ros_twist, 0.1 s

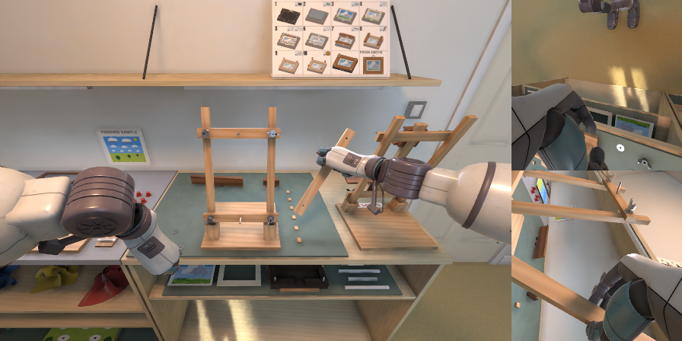R 845 -259 1105, 84 -7 -53, 34 83 44, 26, tips 20 36 153, 33 82 155, 9 82 154. L 572 241 1021, 72 31 -62, 33 64 70, 15, tips 25 -33 133, 26 -83 135, 9 -54 93. Base. Head 0 30. Camera 217 0 1444, 87 0 -50, 0 -100 0

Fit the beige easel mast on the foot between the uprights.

right_twist: {linear: {x: 0.000, y: 0.000, z: 0.000}, angular: {x: 0.00, y: 0.00, z: 0.00}}
right_gripper: {position: 0.011}
right_thumb: {thumb_x: 0.000, thumb_y: 0.000, thumb_z: 0.000}
right_index: {index_x: 0.000, index_y: 0.000, index_z: 0.000}
right_middle: {middle_x: 0.000, middle_y: 0.000, middle_z: 0.000}
left_twist: {linear: {x: 0.000, y: 0.000, z: 0.000}, angular: {x: 0.00, y: 0.00, z: 0.00}}
left_gripper: {position: 0.015}
left_thumb: {thumb_x: 0.000, thumb_y: 0.000, thumb_z: 0.000}
left_index: {index_x: 0.000, index_y: 0.000, index_z: 0.000}
left_middle: {middle_x: 0.000, middle_y: 0.000, middle_z: 0.000}
cmd_vel: {linear: {x: 0.000, y: 0.000}, angular: {z: 0.00}}
head: {pan: 0.00, tilt: 0.00}
